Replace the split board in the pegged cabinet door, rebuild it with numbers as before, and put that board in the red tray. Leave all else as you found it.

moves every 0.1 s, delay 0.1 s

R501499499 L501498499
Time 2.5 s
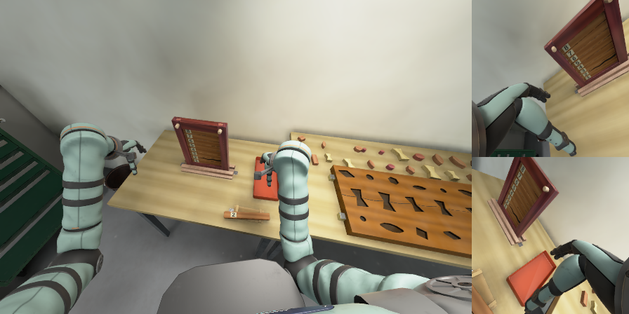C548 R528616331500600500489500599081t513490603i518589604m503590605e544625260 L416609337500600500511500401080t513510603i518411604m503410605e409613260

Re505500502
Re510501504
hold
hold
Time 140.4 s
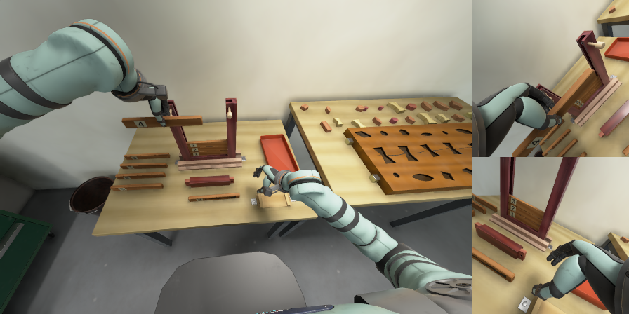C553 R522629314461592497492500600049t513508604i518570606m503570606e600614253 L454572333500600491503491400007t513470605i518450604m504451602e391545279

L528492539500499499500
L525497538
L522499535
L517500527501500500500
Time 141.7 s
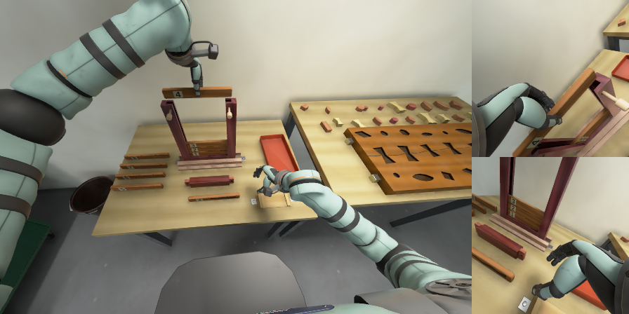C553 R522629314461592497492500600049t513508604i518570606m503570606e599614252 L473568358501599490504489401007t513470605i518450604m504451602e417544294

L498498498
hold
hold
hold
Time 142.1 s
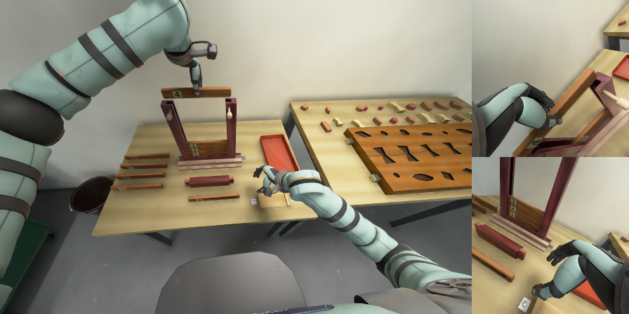C553 R522629314461592497492500600049t513508604i518570606m503570606e599614252 L472568358501599490504490401007t513470605i518450604m504451602e417544294

L500501499499500499500
L500504500497501499500
L499505500496503498500
L499505499497503498500
L499505499498501498500
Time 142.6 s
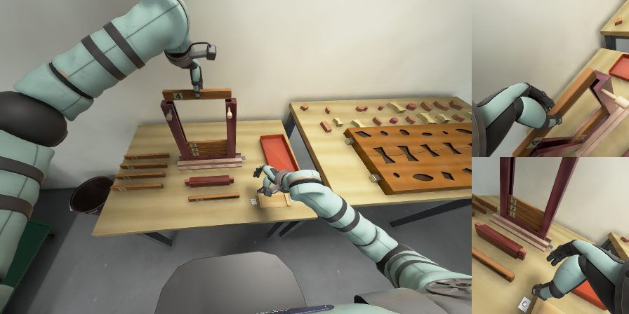C553 R522629314461592497492500600049t513508604i518570606m503570606e599614252 L472570359502599486502486401007t513470605i518450604m504451602e417545294

L500505499
L500506498
L500505498
L499502499
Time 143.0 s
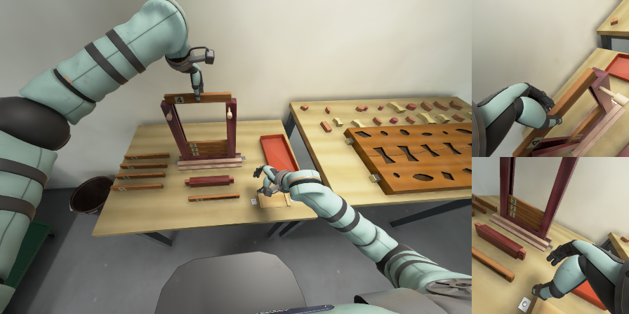C553 R522629314461592497492500600049t513508604i518570606m503570606e599614252 L472573358504599484501484401007t513470605i518450604m504451602e417547294

hold
hold
hold
hold
L500503498500501500500e502507501
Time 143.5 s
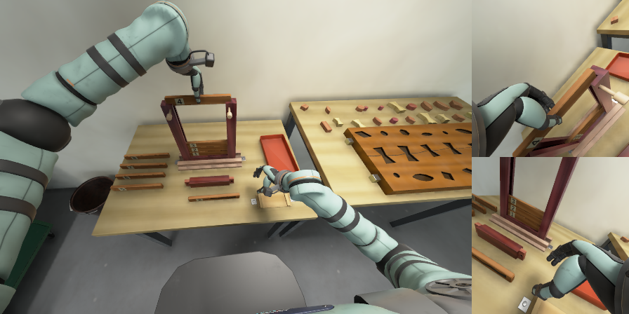C553 R522629314461592497492500600049t513508604i518570606m503570606e599614252 L472574359504599484501484401007t513470605i518450604m504451602e417548294

L501509498
L500515499501500501500
L499520499502500501500
L500528498505498500500
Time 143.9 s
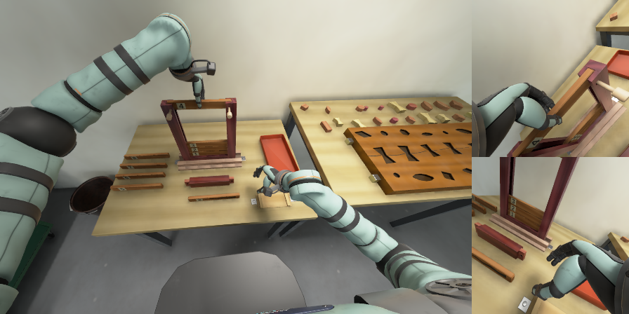C553 R522629314461592497492500600049t513508604i518570606m503570606e599614252 L472579359503599485500485401007t513470605i518450604m504451602e417551294

L500536497508497500500
L499540497508497500500
L499542498506498500500
L500543498
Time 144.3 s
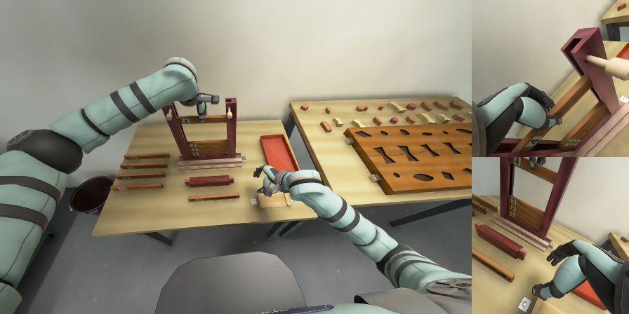C553 R522629314461592497492500600049t513508604i518570606m503570606e600614252 L472596358503600495504495400007t513470605i518450604m504451602e413561292

L500541498501500500500
L499535499
L499528498
L500519498
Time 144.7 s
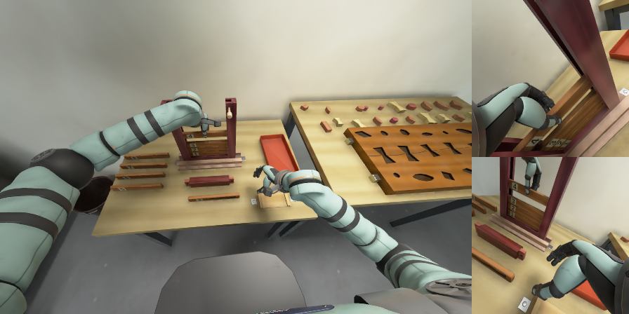C553 R522629314461592497492500600049t513508604i518570606m503570606e599614252 L472614358503600496504496400007t513470605i518450604m504450603e413572289

L500511499
hold
hold
L499499499t500492498i500504499m500504499
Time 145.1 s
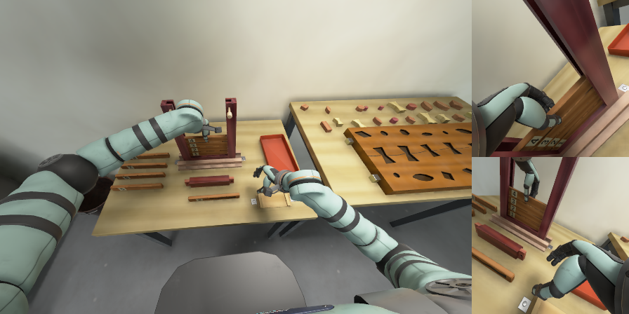C553 R522629314461592497492500600049t513508604i518570606m503570606e599614252 L472619358503600496504496400007t513470605i518449604m504450603e414575288

Lt500497499i500501499m500501499
Lt500501500i500499500m500499500
L500498499t500501500i500499500m500499500
L500491499t500502500i500498500m500498500
L500483498t500502500i500497500m500498500
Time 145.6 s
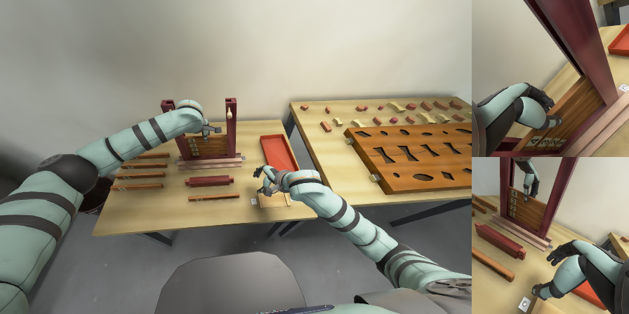C553 R522629314461592497492500600049t513508604i518570606m503570606e599614252 L472619358503600496504496400010t513471605i518448604m504449603e414575288

L500476492t500507499i500494500m500494500
L500475484t500511499i500491501m500490501
L499485470m500492502
L494498458t500506500i500496501m500496502
